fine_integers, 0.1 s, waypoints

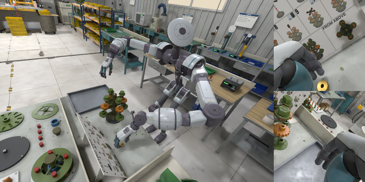R 675 -301 1031, 0 0 -100, 94 34 1, 50, tips 21 23 153, 34 93 154, 9 93 154. L 823 278 797, -1 -1 -100, -100 1 1, 41, tips 21 -27 153, 33 -89 155, 9 -89 155. Base. Camera 1133 719 1643, -53 -63 -57, -81 57 12
67508,-30104,103099,18059,25696,88,5002,2139,2270,15317,3408,9285,15415,872,9338,15444,82303,27753,79668,22075,-22223,11,4145,2116,-2693,15327,3338,-8865,15452,853,-8891,15454,0,0,0

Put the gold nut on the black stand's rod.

67476,-30040,103146,17956,25750,191,5066,2155,2237,15341,3407,9294,15408,870,9345,15439,82303,27753,77868,22086,-22227,65,3599,2116,-2793,15327,3338,-8765,15452,953,-8791,15454,6,-1,3
